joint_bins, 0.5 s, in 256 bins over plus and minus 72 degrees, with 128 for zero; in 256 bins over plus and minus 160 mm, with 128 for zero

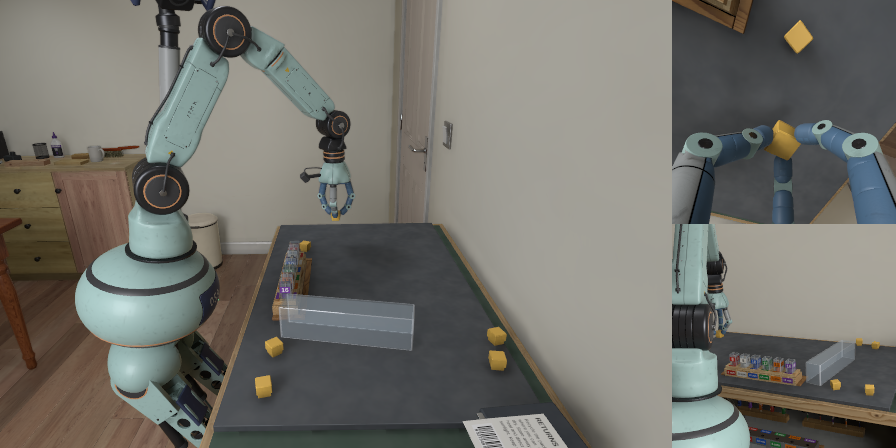R joints -26 16 112 -5 43 -54, 387 194 126, 2 1 -100, 12 99 1, 23, tips 0 -19 144, 18 9 145, -18 9 145. Torso joints 274. Base. Camera 392 -961 529, 0 93 -36, 100 0 -2

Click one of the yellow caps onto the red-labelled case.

143 103 164 130 116 102 15 128 128 129 127 129 128 129 130 129 128 128 128 128
